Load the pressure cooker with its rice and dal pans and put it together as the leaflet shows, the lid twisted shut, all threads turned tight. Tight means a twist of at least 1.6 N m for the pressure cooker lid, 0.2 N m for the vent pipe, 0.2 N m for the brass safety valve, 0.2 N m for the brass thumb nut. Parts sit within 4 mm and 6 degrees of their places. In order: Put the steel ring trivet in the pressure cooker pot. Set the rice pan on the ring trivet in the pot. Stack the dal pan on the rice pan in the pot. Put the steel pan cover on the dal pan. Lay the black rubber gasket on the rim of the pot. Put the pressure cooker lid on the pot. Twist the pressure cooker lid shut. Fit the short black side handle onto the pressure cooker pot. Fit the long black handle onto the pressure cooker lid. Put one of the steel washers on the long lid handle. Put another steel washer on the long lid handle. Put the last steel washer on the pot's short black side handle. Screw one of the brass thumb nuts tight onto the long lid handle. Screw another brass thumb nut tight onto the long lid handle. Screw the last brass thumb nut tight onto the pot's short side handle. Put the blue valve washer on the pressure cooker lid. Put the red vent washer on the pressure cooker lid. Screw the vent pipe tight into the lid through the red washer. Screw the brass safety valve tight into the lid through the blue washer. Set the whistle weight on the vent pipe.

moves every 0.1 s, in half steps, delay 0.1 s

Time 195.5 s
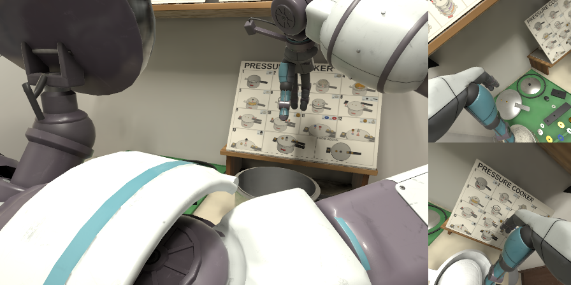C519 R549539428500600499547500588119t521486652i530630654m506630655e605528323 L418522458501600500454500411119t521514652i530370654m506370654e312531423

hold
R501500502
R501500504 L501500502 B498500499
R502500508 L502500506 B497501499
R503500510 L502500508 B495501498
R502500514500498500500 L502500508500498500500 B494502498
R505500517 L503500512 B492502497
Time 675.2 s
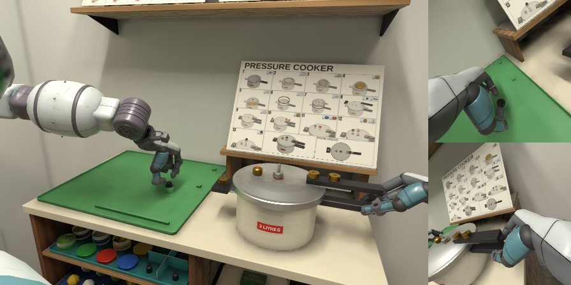C519 R591589396423557527532499595012t525535654i523579654m509555578e582576252 L464602455500600499458499409020t524470633i525413635m509445593e337535430

L500510508502498499500
L500520516
L500530515502498501500
L500530506
L500532500
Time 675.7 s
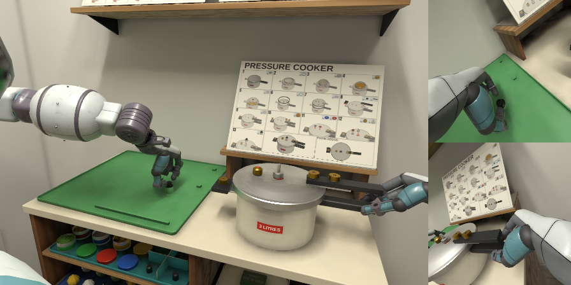C519 R591589396423557527532499595012t526535654i523579654m509555578e582577252 L464607457499600500460500408020t524470633i525413635m509445593e338537431

L499530498
L500520500
hold
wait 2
Lt500497500i500503500
Lt500496500i501505500
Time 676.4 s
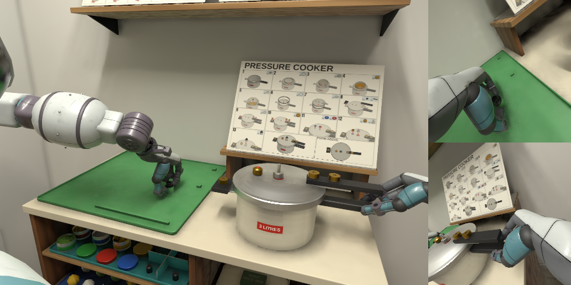C519 R591589396423557527532499595012t526535654i523579654m509555578e582577252 L464611457500600500460500408020t524469633i525414635m509445593e338539431

Li501505500
Lt500497500i501505500
Li500505500
Lt500498500i500502500
Lt500501500i500501499
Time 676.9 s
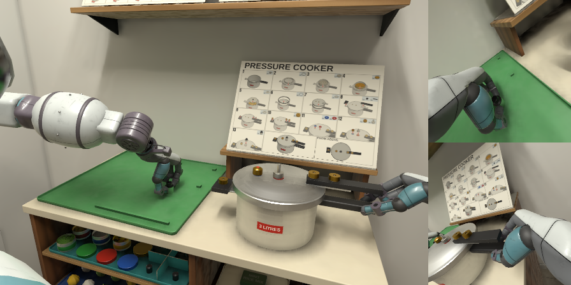C519 R591589396423557527532499595012t526535654i523579654m509555578e582577252 L464611457500600500460500408012t524465633i526421636m509445593e338539431

Lt500499499i500503498m500500497
Lt501496498i501506497m500501496
Lt501495498m500501496
L500486500t500494498i501507498m500500496e498488499
L502462499m500500496e499478498
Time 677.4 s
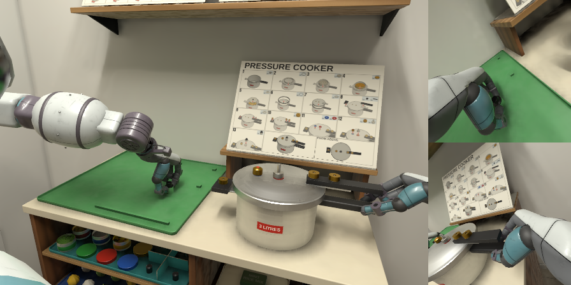C519 R591589396423557527532499595012t526535654i523579654m509555578e582576252 L464611457500600500460500408010t525464632i526422634m509446588e338539431

L511438495t500494498m500500496e506472498
L525426485m500500496e517466502
L545424475m500500496e543460507
L566428468e565458512
L579434462m500499497e576458513
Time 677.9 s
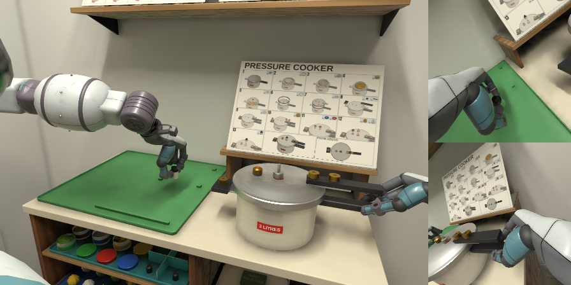C519 R591588396423557527532499595012t525535654i523579654m509555578e582576252 L473593453500600500460500408009t524464632i526422635m509446582e346530432

L580436458e586462510
L580436458e585460506
L580436460m500499498e585458502
L580436460e586458498
L580438458e585458494
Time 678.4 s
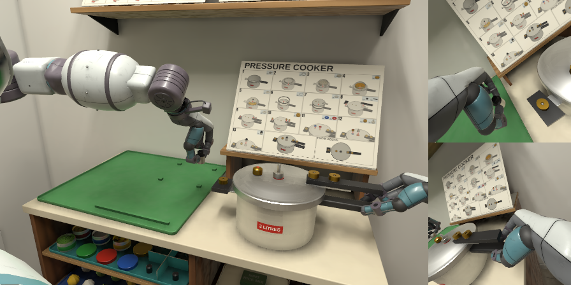C519 R591589396423557527532499595012t526535654i523579654m509555578e582576252 L494577442500600500460500408010t524464632i526422635m509444578e368519434

L580444458e585464492
L580454460e586470489
L578468460e584476488
L577478463e581482487
L573486462e575488486
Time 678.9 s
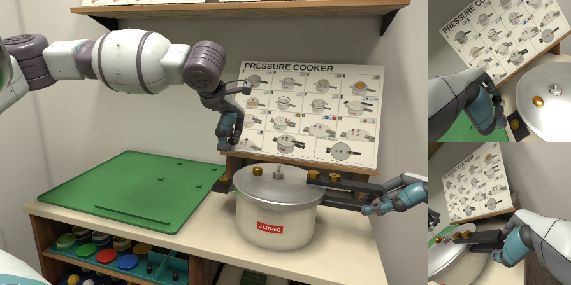C519 R591589396423557527532499595012t526535654i523579654m509555578e582576252 L514566432499600500460500409010t524464632i526422635m509444578e390512431

L569494465e574492484
L567496465e572492483
L567498465e571494481
L565498466501500498500e567496480
L558500470e561496480
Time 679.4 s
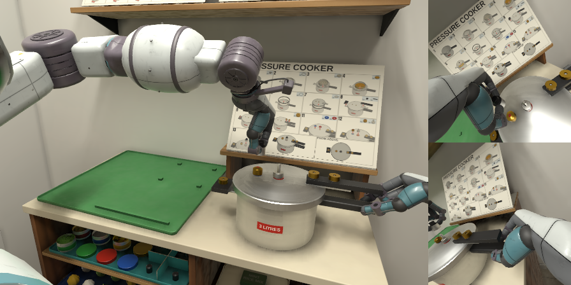C519 R591589395423557527532499595012t526535654i523579654m509555578e582576252 L531565423499600500460500408010t524464632i526422635m509444578e406510427

L542498478
L520498490
hold
hold
hold
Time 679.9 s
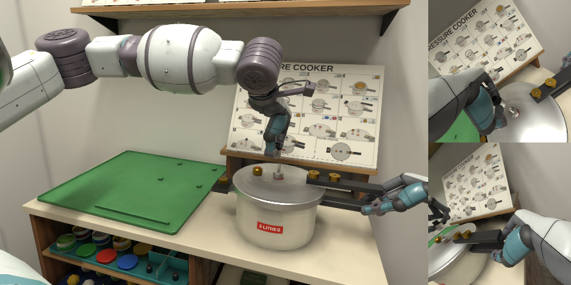C519 R591589396423557527532499595012t526535654i523579654m509555578e582576252 L538565420500600500460500408010t524464632i526422635m509444578e415510424

hold
Rt505530490i505471489 L504498484
L507500471
L508504467
L507508473
L504508484
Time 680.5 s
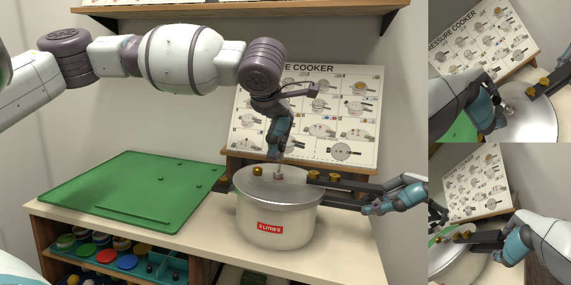C519 R591588395423557527532499595012t525535654i523579654m509555578e582576252 L539565415500600500460501409010t524464632i526422635m509444578e418510423

L501504496
hold
hold
hold
L500504500
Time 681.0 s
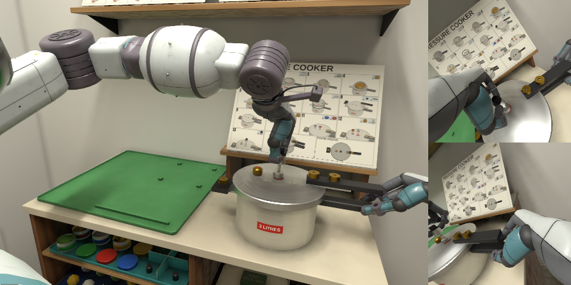C519 R591588395423557527532499595012t525535654i523579654m509555578e582576252 L540566414500600500460500409010t524464632i526422635m509444578e418510423

L500508500
L500510500
L500510500
L500510500
L500510500
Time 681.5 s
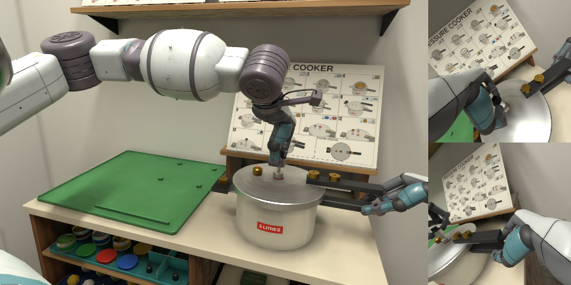C519 R591588395423557527532499595012t525535654i523579654m509555578e582576252 L540569414500600500460500409010t524464632i526422635m509444578e418511424

L500510500
L500510500
L500508500e500500500
L500508500e498494499
L500510500e500500500
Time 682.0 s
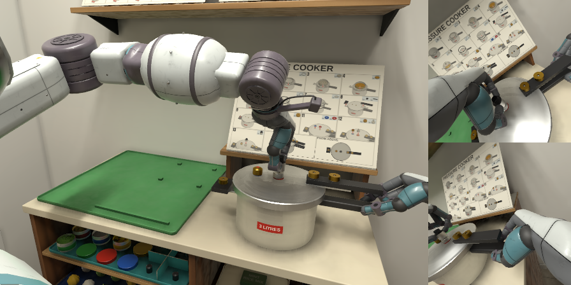C519 R591588396423557527532499595012t525535654i523579654m509555578e582576252 L540571414500600500460500409010t524464632i526422635m509444578e418512424

L500510500
L500506500
hold
R500500500500500500500 L500500500
hold
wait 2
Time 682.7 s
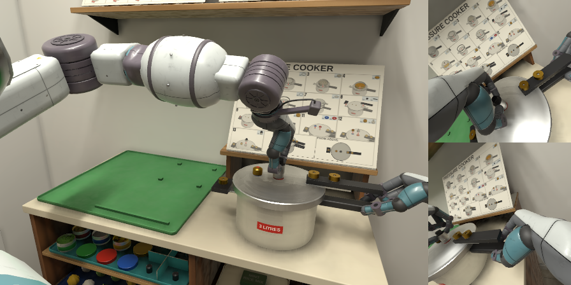C519 R591588395423557527532499595012t525535654i523579654m509555578e582576252 L540572414500600500460500408010t524464632i526422635m509444578e418512424

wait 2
Rt503519495i503482494 Lt500497499i501504498
Rt500503499i500497499 Lt500499500i500501500
Rt500499500i500501500 Lt500501500i500499500
hold
Rt501500500 Lt500501500i500499500
Rt501500500i500501500 Lt500501500
Rt500496500i499503500 Lt500505501i499496499
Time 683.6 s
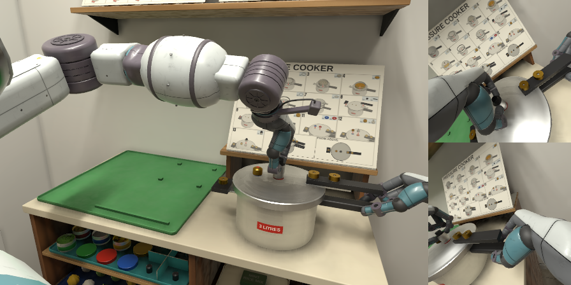C519 R591588395423557527532499595015t525533654i523581654m509555578e582576252 L540572414500600500460500409013t524465633i526420635m509444578e419512424

Rt499491499i499509500m500499506 Lt500508500i499491499m500501506
Rt497489499i498512500m500498509 Lt500506500i499493500m500501507
Rt497493499i499509500m500498509 Lt500501500i500497500m500500507
Rt498498500i500503500m500500508 Lm500500507
Rt499500500 Lm500500507
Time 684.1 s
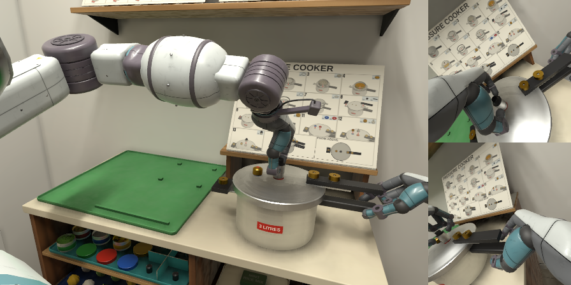C519 R591588396423557527532499595031t522522653i522593654m509553588e582576252 L540572414500600500460500408023t524472633i525412635m509445586e418512424

Rm500501503 Lt500499500m500501505
hold
R506496498 L500490500m500500501
R519486493m500500501 L499464498
R530476488 L498438492
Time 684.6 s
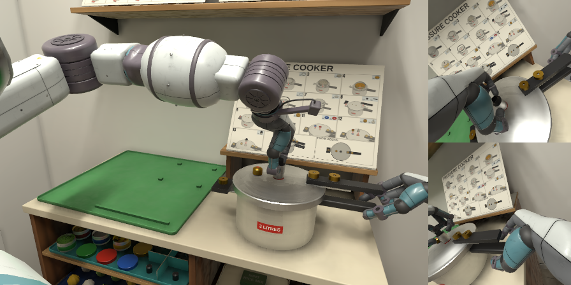C519 R591588395423557527532499595031t522522653i522593654m509554592e582576252 L540571414500600500460500409021t524471633i525413635m509446592e418511424

R536472486 L493426481e496462486
R536472486 L487426468e493454483
R536472488 L484428455
R534476489 L480432449
R532476489 L483440451
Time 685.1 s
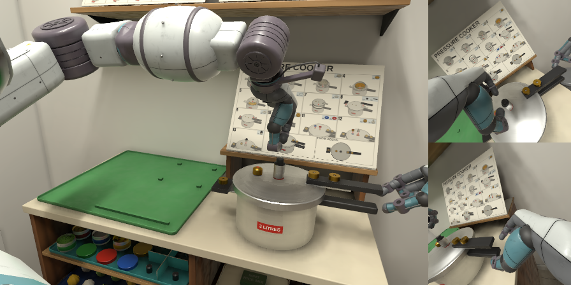C519 R600581392423557527532499595031t522522653i522593654m509554593e582573255 L537552406501600500460501409021t524471633i525413635m509446592e417501420

R528480490 L486456462
R517488493 L492478479499500502500
hold
hold
hold
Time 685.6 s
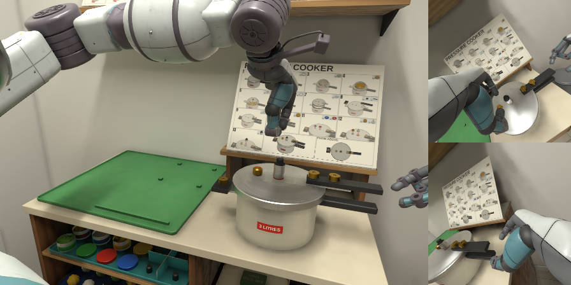C519 R605578390423557527532499595031t522522653i522593654m509554593e583572256 L534545400500600500460500409021t524471633i525413635m509446592e417498418

hold
hold
hold
hold
hold
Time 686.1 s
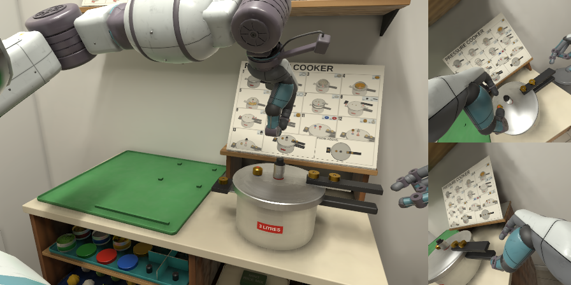C519 R605578390423557527532499595031t522522653i522593654m509554593e583572256 L534545400500600500460500409021t524471633i525413635m509446592e417498418

hold
hold
hold
hold
hold
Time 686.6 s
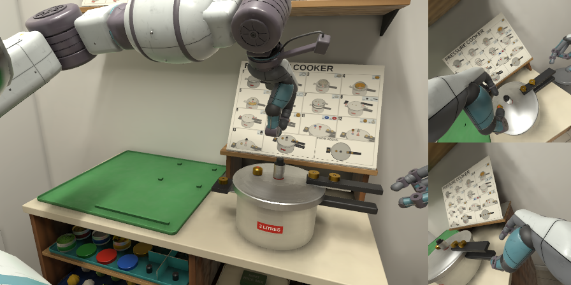C519 R605578390423557527532499595031t522522653i522593654m509554593e583572256 L534545400500600500460500409021t524471633i525413635m509446592e417498418

done
